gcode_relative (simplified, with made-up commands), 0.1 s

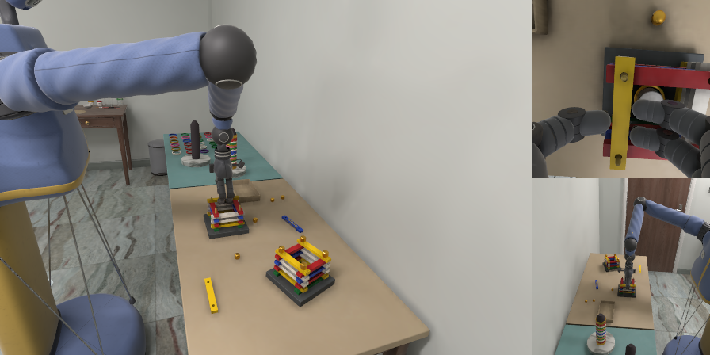R 633 -160 92, 0 0 -100, -7 -100 0, 20, tips 0 -22 158, 15 20 160, -15 20 160. Base. Camera 355 -1170 644, 38 84 -40, 92 -39 5

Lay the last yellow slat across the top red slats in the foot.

G91 G1 X-0.1 Y0.4 Z0.9 A0.0 B0.0 C0.0 S22.2
M100 (index) 0.0 1.3 0.0
